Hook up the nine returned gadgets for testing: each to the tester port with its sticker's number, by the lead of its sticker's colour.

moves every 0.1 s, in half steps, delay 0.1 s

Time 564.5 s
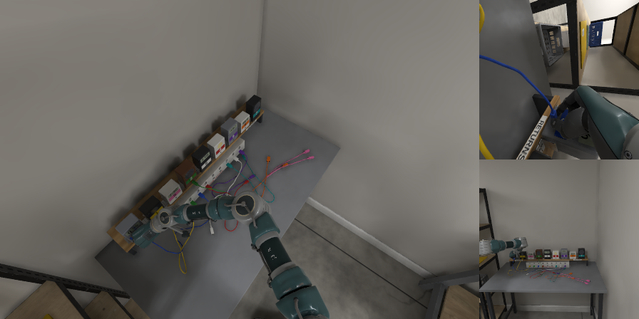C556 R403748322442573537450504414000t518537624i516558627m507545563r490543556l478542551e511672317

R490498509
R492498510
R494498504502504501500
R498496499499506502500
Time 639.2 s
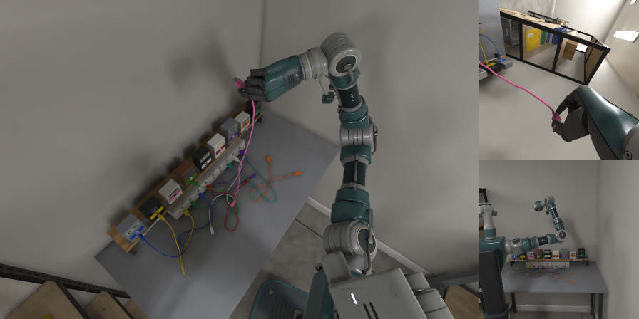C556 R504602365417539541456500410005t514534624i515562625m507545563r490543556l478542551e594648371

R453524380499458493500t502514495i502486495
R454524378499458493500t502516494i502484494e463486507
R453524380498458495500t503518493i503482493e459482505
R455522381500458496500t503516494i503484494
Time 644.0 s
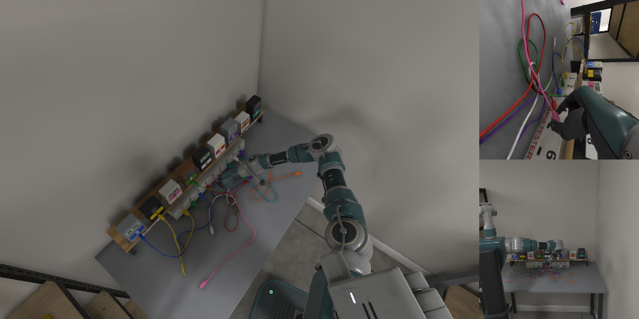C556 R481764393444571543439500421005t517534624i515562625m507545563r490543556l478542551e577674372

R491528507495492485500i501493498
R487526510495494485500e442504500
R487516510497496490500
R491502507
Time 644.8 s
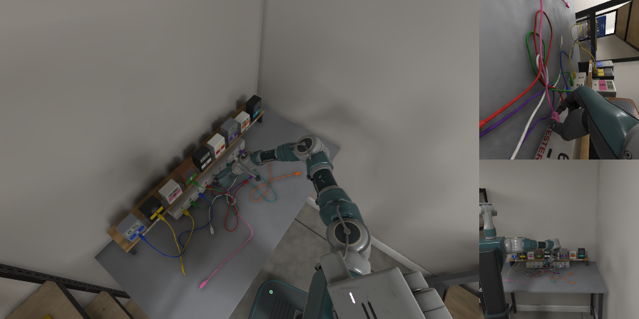C556 R478771396450578538443503418005t516533624i515562625m507545563r490543556l478542551e566675372

R497500497504496501500t499507498
R494500498506494500500
R496498500
R497498501500498500500
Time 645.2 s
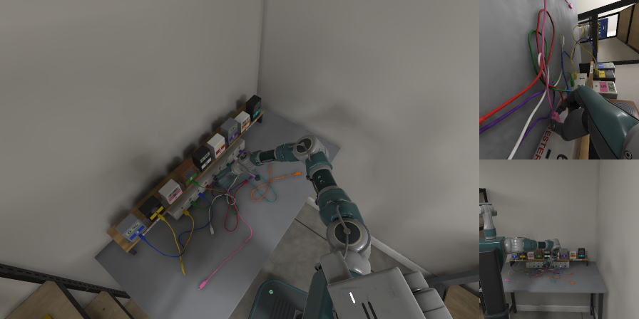C556 R477771396449577538446506416005t516534624i515562625m507545563r490543556l478542551e565675372

R499498502500498500500
R500498504
R502498505
R502500505t499508498i501492498
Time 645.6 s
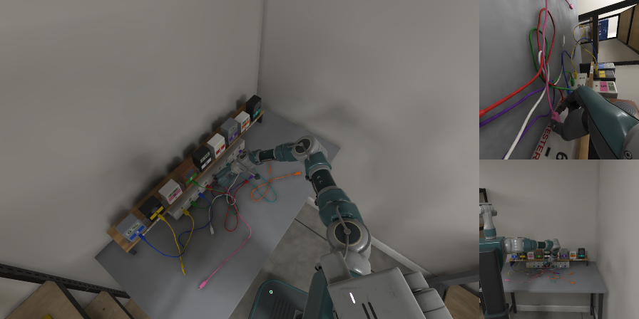C556 R477771397449577538446505416005t515534624i515562625m507545563r490543556l478542551e565675372

R499500504t499510497i501490497
R496500500503502499500t500511496i502489497
R494498500503504499500t501513495i502487496
R493496497t501515495i503485495
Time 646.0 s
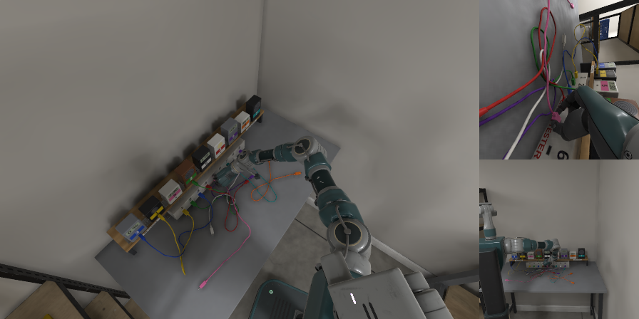C556 R477771398450577539446506416004t515534623i516562625m507545563r490543556l478542551e564675372

R494496498502504501500t501516494i503483494
hold
hold
R496496500500500500500t501519493i502480492
R492496503500498500500t503530486i505469485
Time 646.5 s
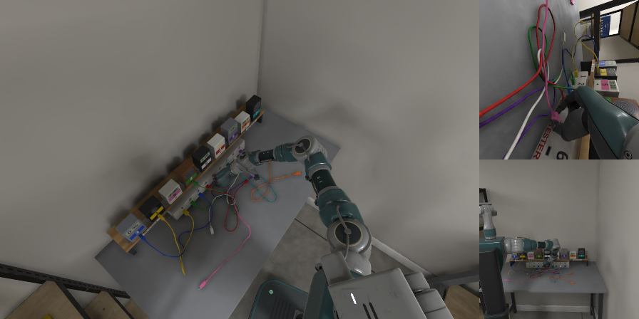C556 R477771398450577540444507417004t515535623i517562625m507545563r490543556l478542551e564675372

R491496507502496501500t503531485i505468484
R490494509499496502500t503532484
R490492509499498504500t502531485i506468484
R488496508507498499500
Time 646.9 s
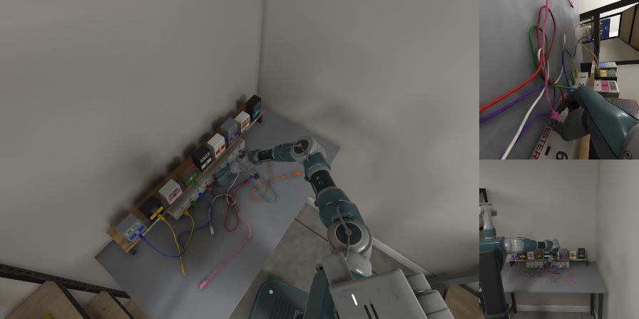C556 R476771398449578537447506415003t517536623i517562625m507545563r490543556l478542551e563676371

R488498508516498491500
R486494509514498491500
R487492510
R488496513493502506500
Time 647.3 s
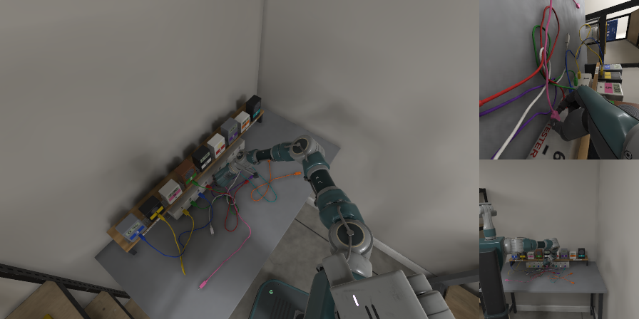C556 R476771398452578541449514415003t519536623i516562625m507545563r490543556l478542551e561673372

R490500513483502515500
R490498513t498530485i506467483
R491494512501502503500
R488494508512502496500
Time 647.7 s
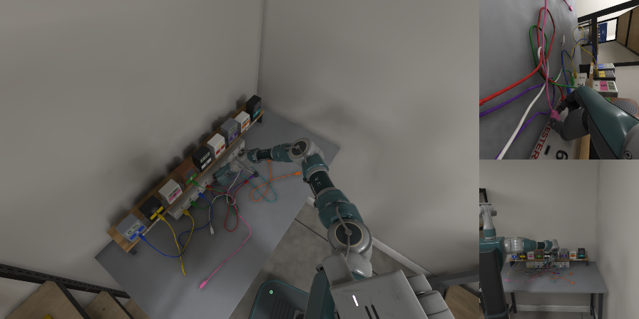C556 R476771399448578535449504414002t519536623i516562625m507545563r490543556l478542551e561677371

R490500504516502491500
R490496509508502497500
R491494512499502502500t497530485
hold
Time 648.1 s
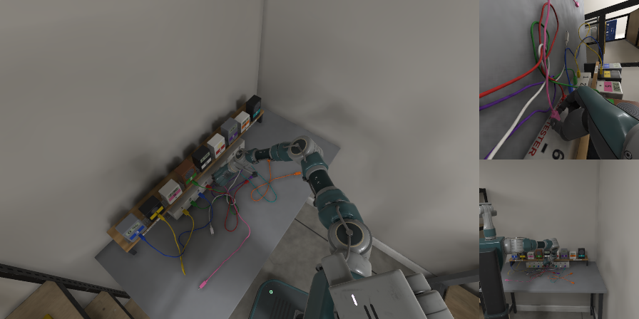C556 R475771399451578539449511415002t519536623i515562625m507545563r490543556l478542551e560675371

R491496512500502504500
R491496512501502503500
hold
Rt496529486
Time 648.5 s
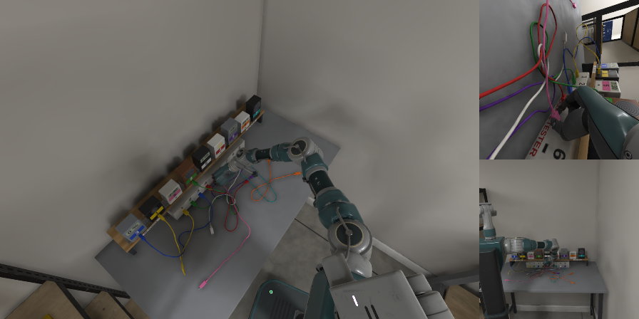C556 R475771399450578538449509414002t518536623i515562625m507545563r490543556l478542551e560676371

R492494510
R490494509
R489494506
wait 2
R495496502501502503500t495529486i507466483
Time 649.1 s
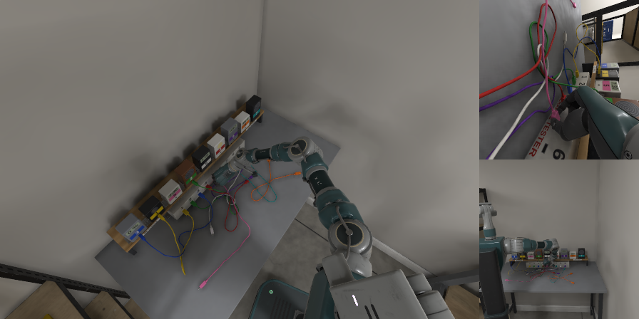C556 R475771399450578538449509415002t518536623i515562625m507545563r490543556l478542551e560675371

R499498497499504504500
R502500494
R505500493499504502500
hold
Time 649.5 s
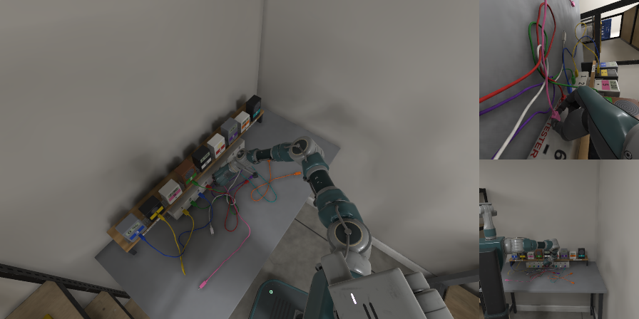C556 R475771399450577539447508416003t516536623i515562625m507545563r490543556l478542551e562676372

hold
hold
Rt497516494i503481493
Rt500501500i500500501
Rt500499500i500501500
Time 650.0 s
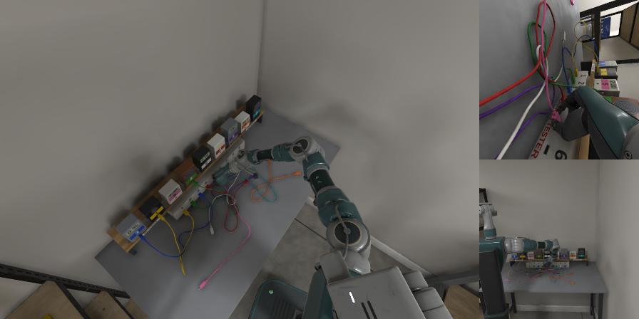C556 R475771399450577539446507416004t515534623i515562625m507545563r490543556l478542551e563676372

Rt500499500i500501500
Rt500499499i500501499
Rt500498499i500502499
Rt500491500i500507500m500499504r500498503l500498503
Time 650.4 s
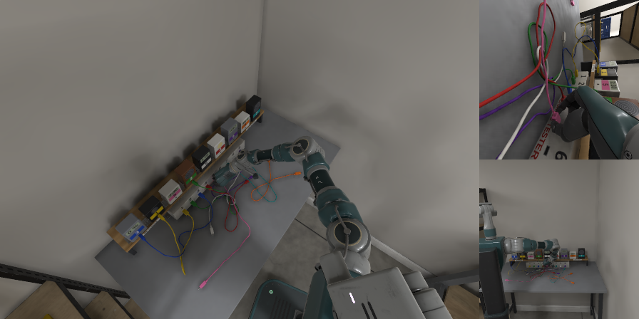C556 R475771398450577539446507416008t515532623i515565625m507545563r490543556l478542551e563676372

Rt500491501m500499506r500499503l500499503
Ri500504500m499500506r500498506l501498505
Rm499500506r500500504
R505490493m500500505r500499502l500500503
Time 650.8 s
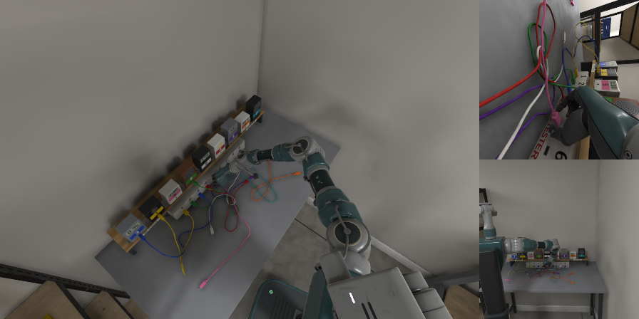C556 R475771398450577539446507416019t515523624i515571625m506544570r490541562l479540556e563676372

R512476486m500500502r500500502l500500503
R527460476m500500502r500500502l500500502
R545448462497500501500r500500502
R562444452495500502500r500500502l501500501
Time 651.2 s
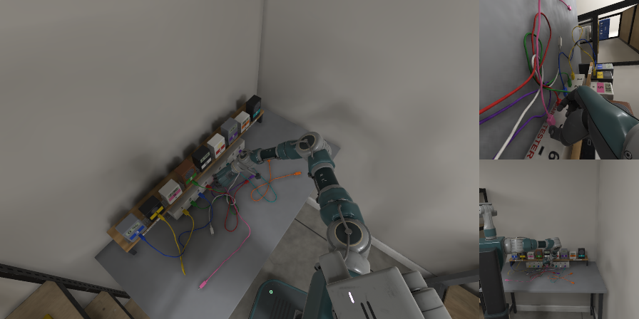C556 R481764394450577539446507416019t515523624i515571625m506544573r490541564l478540558e572669373

R571446446494500504500m500500501
R570454448494500504500l500499501
R562464454494500504500r500499501l500499501
R541478467
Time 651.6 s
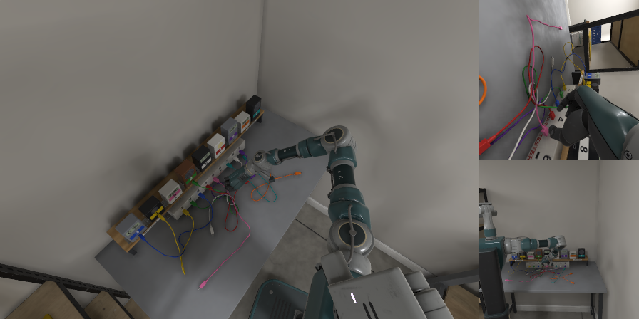C556 R495755383448577536445501416019t515523624i515571625m506544574r490541565l478539560e591662372

R519490484497500501500
hold
hold
hold
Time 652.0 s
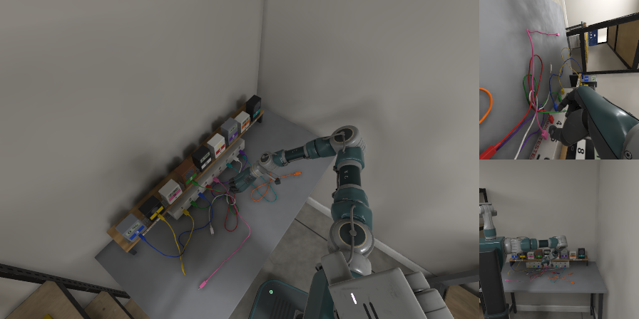C556 R497754382447578535445500416019t515523624i515571625m506544574r490540566l479539560e594662371

hold
B501498496
B505493486
R501498498 B510485472
B514477457
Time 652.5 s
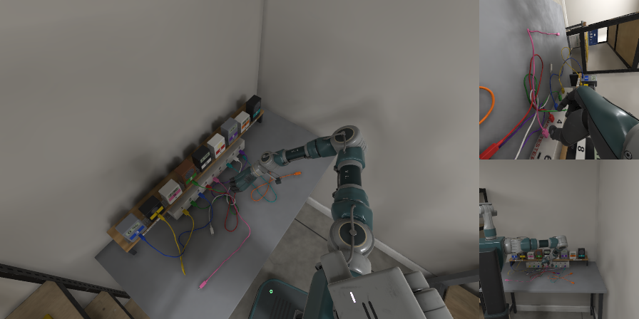C556 R500753385448577536443500418019t515523624i515571625m506544574r490540566l479539560e598662373

B518470445
B520465436
B522462429
B523461426
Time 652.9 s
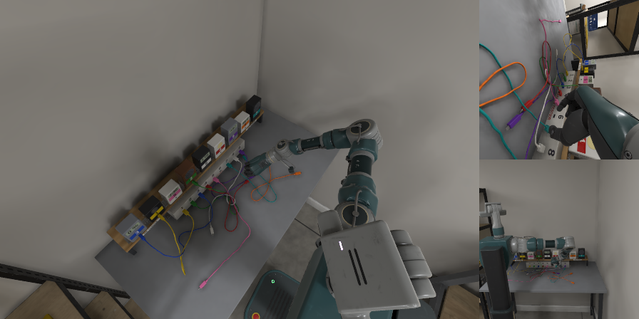C556 R523754410455578544430500428019t515523624i515571625m506544574r490540566l479539560e619662382

B523461427
B521463431
B519466437
B516471446
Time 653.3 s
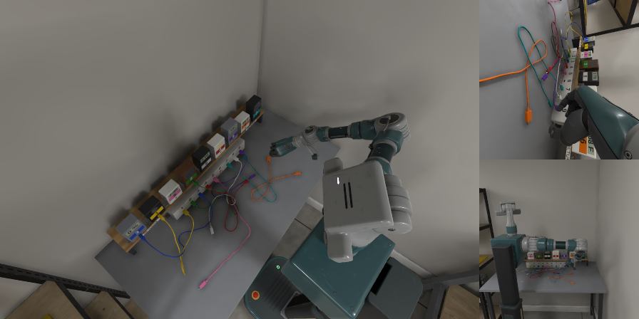C556 R558754435465578553417500445019t515523624i515571625m506544574r490540566l479539560e645662387

B513478458
B509486473
B504494488
hold
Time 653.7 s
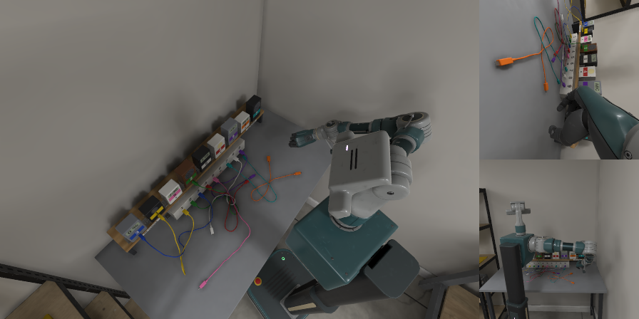C556 R578754445471578556411500455019t515523624i515571625m506544574r490540566l479539560e657662388

hold
hold
hold
hold
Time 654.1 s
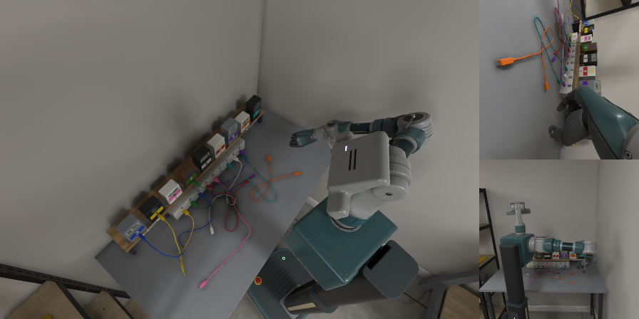C556 R577753444471578556411500454019t515523624i515571625m506544574r490540566l479539560e656662388

hold
hold
hold
R489494485502510501500
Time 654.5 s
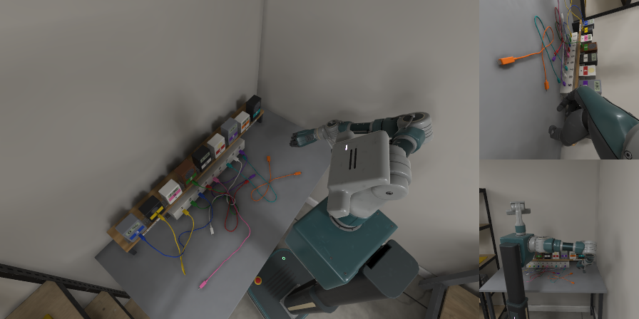C556 R578754445471578556411500455019t515523624i515571625m506544574r490540566l479539560e656662388

R480492475502520501500
R481492473502520501500
R486494481502514501500
R491494486502510501500
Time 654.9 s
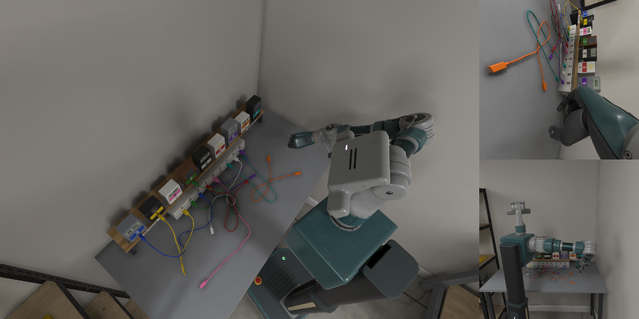C556 R575753441478577560406500465019t515523624i515571625m506544574r490540566l479539560e658661386

R488494487502510501500
R489494485502510501500
R489494485502510501500
R489496485502510501500
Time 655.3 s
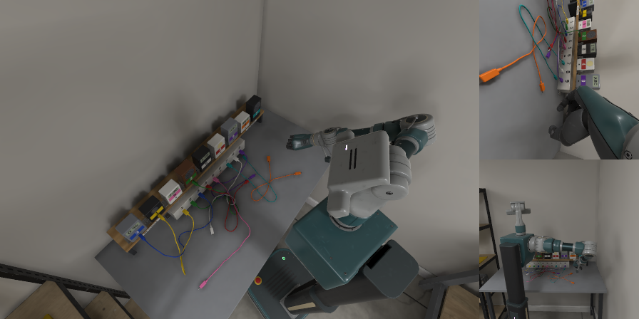C556 R573752438482576562404500472019t515523624i515571625m506544574r490540566l479539560e658662385

R489496485502510501500
R491496486501510503500
R490494487502510501500
R490494487502510501500e502508494
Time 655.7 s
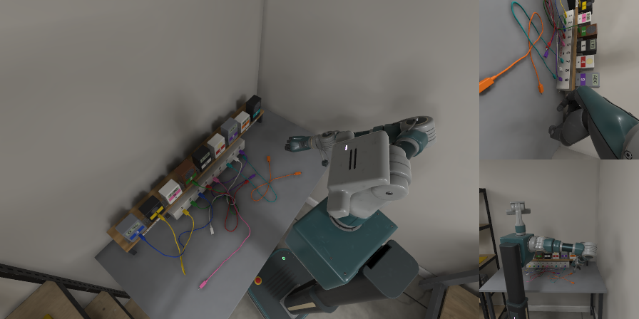C556 R571752436487576564402500479019t515523624i515571625m506544574r490540566l479539560e659664385

R477496476504520501500e499520497
R459500451504540500500e490544504
R442498436506556500500e467572517
R439504431508560501500e447596524
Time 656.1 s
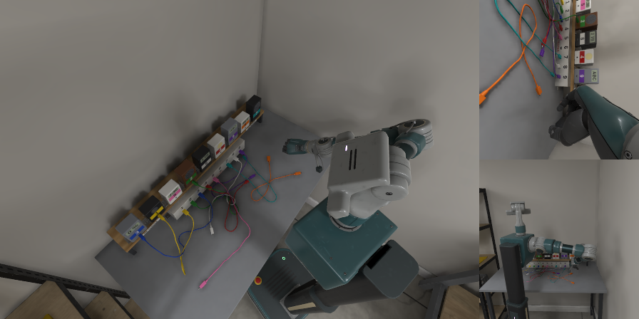C556 R565752429501574567400501500019t515523624i515571625m506544574r490540566l479539560e656673386

R444508435508556501500
R456508448504544500500
R472506463503528497500
R487502480503514499500
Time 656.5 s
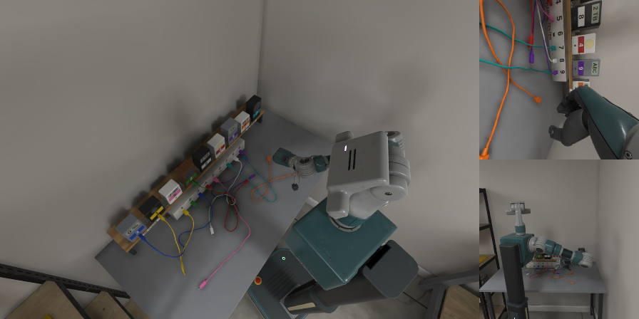C556 R556753417525571566407500536019t515523624i515571625m506544574r490540566l479539560e643692389

hold
hold
R499500497501500498500
hold
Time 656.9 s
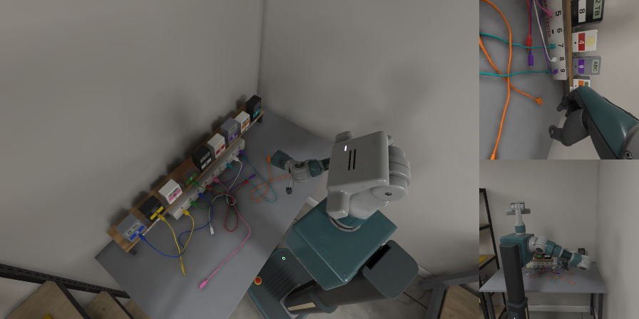C556 R555753416527571565408500539019t515523624i515571625m506544574r490540566l479539560e642694389

hold
hold
hold
R500500500
hold
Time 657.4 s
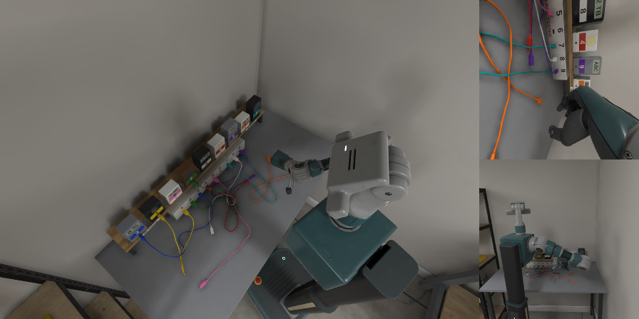C556 R555754416528570565408500539019t515523624i515571625m506544574r490540566l479539560e641694389

R499500497
R499500497
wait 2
R494502509500492500500
R487506521500482500500
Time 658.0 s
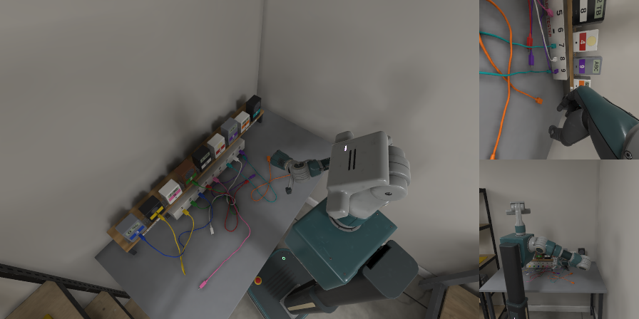C556 R554754417527570566407500537019t515523624i515571625m506544574r490540566l479539560e642694389

R479516537500470500500
R473528547500460500500
R473538552500458500500
R475544546500460500500
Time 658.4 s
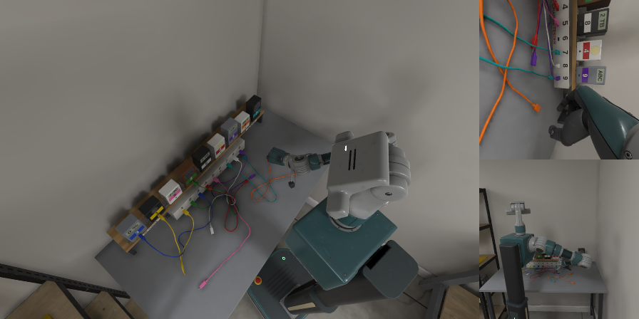C556 R549760427510571570401501513019t515523624i515571625m506544574r490540566l479539560e643690391

R481538536502470501500
R487526523499480502500
R493514508499490502500
hold
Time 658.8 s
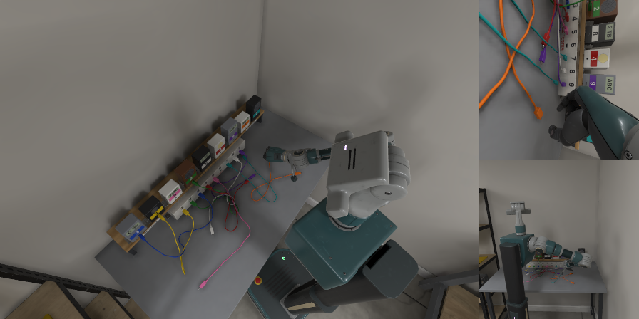C556 R545766433498571571400500497019t515523624i515571625m506544574r490540566l479539560e641691391

hold
hold
R499520497
R497540497501502498500
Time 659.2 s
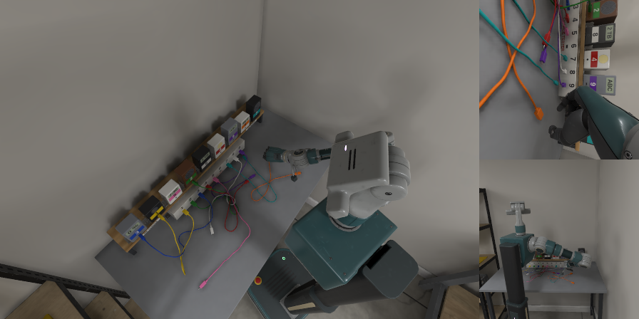C556 R545768433497571571400500497019t515523624i515571625m506544574r490540566l479539560e641692391

R498546495
R497538497
R499524497
hold
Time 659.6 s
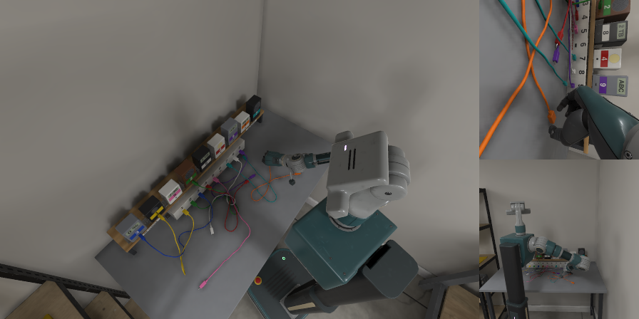C556 R545776432499571571400501497019t515523624i515571625m506544574r490540566l479539560e639697389

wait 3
Rt500502500
R500502496t500504500i500497500
R498504495
R498506495t500503500
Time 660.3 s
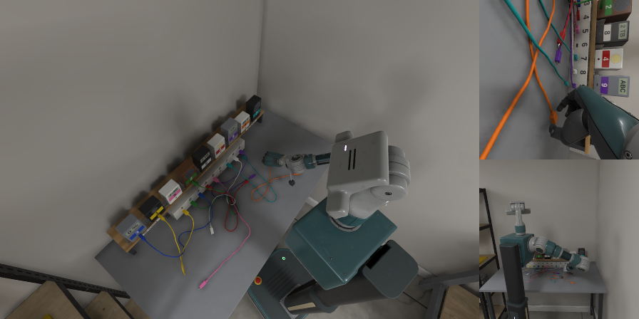C556 R545777432499571571400501497015t515526624i515569625m506544574r490540566l479539560e638698389

R499506497t500503500i500497500
hold
Rt500503500i500497500
Rt500503500i499497500
Rt500503500
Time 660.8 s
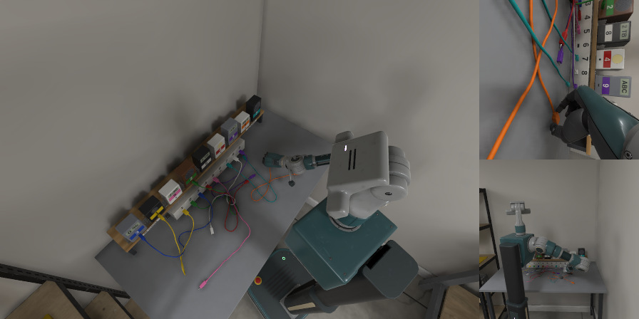C556 R545778432499571571400501497010t514530624i515565625m506544574r490540566l479539560e638698389

Rt501503500i500497500
Rt501503500i501496500
Rt501504500
Ri500498500
Rt501503499i500497499
Rt501509497i501490497m500500498r500500498l500501498
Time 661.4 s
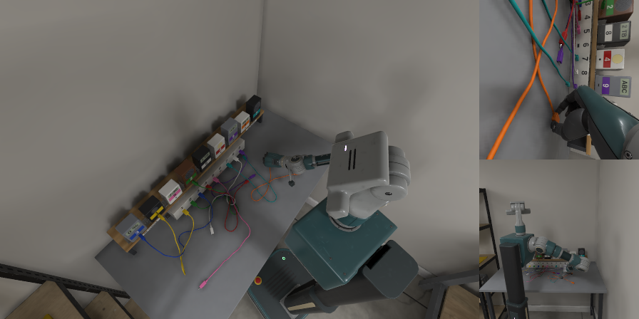C556 R545778432499571571400501497006t515532624i515563625m506544574r490540566l479539560e638698389

Ri501491497m500500497r500500497l501500497
R499498497t501506498i501493498m500500497r500500497l501501497
Rt501507498m500500497r500500497l501501497
Rm500500497r500500497
Rm500500497r500500497l500500498
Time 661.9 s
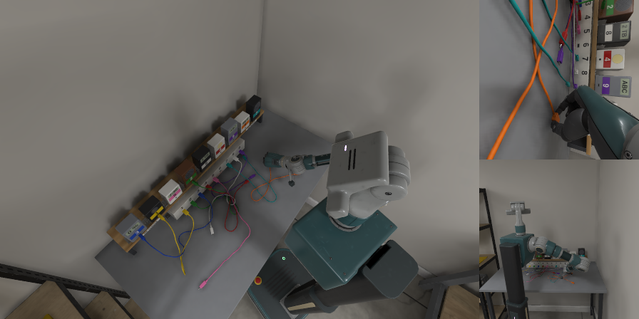C556 R545778432499571571400501497005t515533624i515561625m506544570r490540562l479540556e638698389

Rm500500497r500500497l500500498
hold
Rm500500497r500501498l500501498
hold
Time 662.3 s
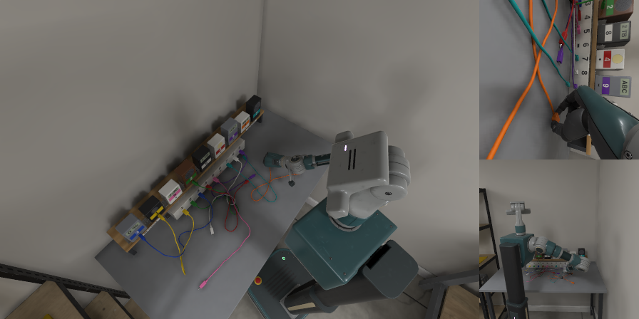C556 R545778432499571571400501497005t515533624i516561625m507544566r490540558l479540553e638698389

R499496497t501508498i501492498m500500497l500501498
R499480497t501509498m500501498r499501499
R501462498500498500500i501491498
R505436504498494499500r500501499
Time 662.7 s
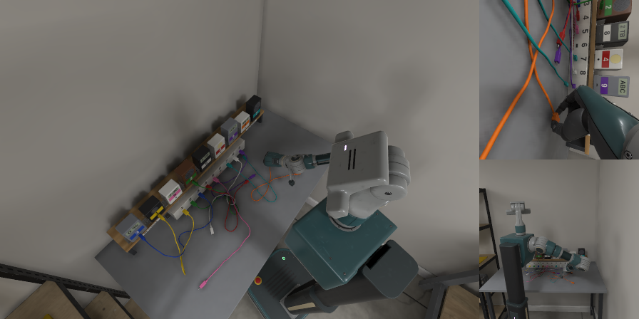C556 R545774432498571571400500497005t515533624i515562625m507545563r490541557l478541552e639696390

R513414512496490500500r500501499
R519392523494486500500t501510497i502490496
R526388527492480499500r500501499
R522406526494482500500t501513496i502488496
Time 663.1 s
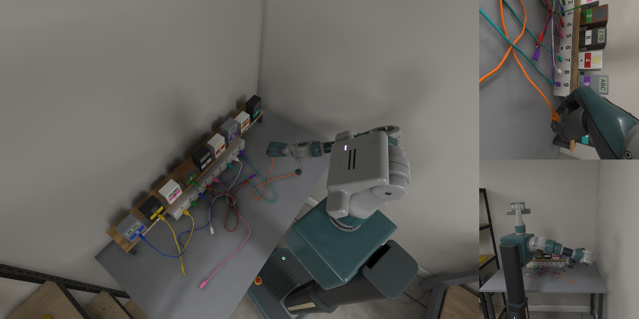C556 R548753436491574567401501487005t515533624i516561625m507545563r490542556l478541551e646678393

R517430522494486498500t501515495i502486495
R515442517494488498500t501512496i501488496m500500499
R514442519496488499500t501509497i501491497l500501499
R515446517496488499500t501508498
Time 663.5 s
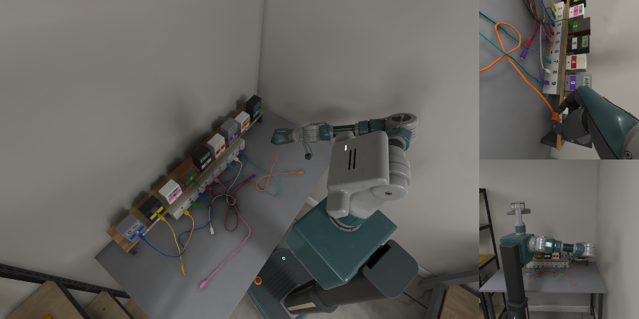C556 R552740441486576563403501477005t514533624i515561625m507545563r490543556l478542551e650666393

R515446517494488498500
R513448516494490498500
R512448513496490499500
R515440517494486498500
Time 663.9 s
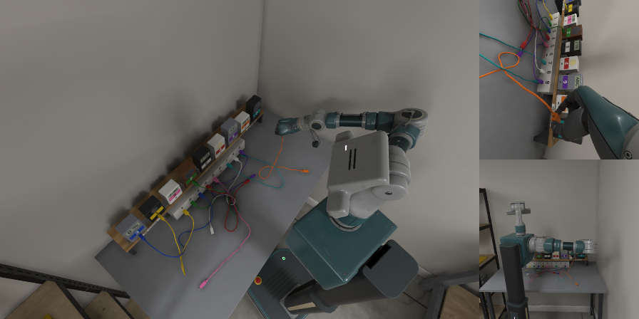C556 R555729445482579559405501470005t514533624i516561625m507545562r490543556l478542550e653660391

R522414526493482497500
R527390535491476496500t501510497
R529380535491474496500t502511496i502490497
R529382535490474494500t502514496i502488496
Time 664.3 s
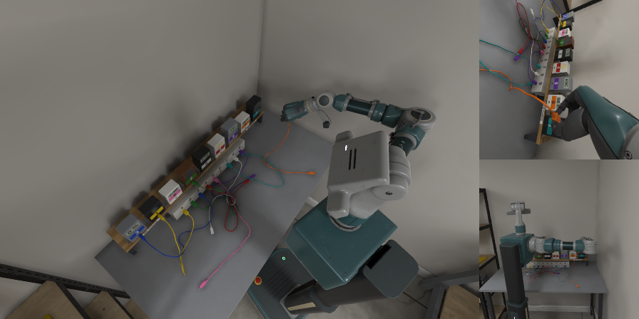C556 R560708452475582551411500455005t514533624i516561625m507545562r490543556l478542550e654658390

R527390535491476494500t502515495i502485495
R524402531491480494500t502517494i503483494
R518424524493484495500t502520493i503481493
R511448515495490496500t502521492i503480492
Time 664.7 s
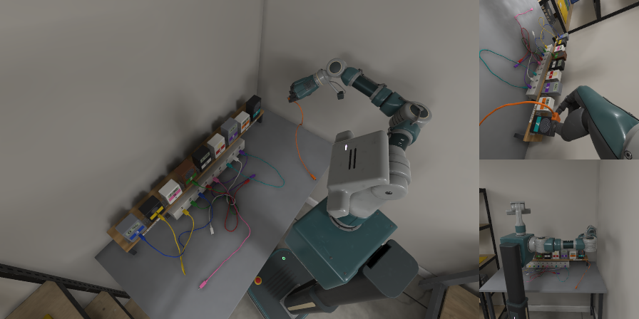C556 R565688459470586541419500441004t515534624i516561625m507545562r490543556l478542550e649655395

R505474504499494497500t502520493
Rt502513496i502487496
Rt502508498i502492498
hold
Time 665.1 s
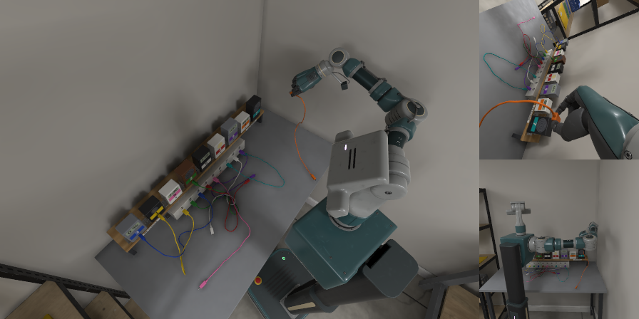C556 R566685460469586540421500439005t514533624i516561625m507545562r490543556l478542550e647654396

hold
Ri501491497
hold
hold
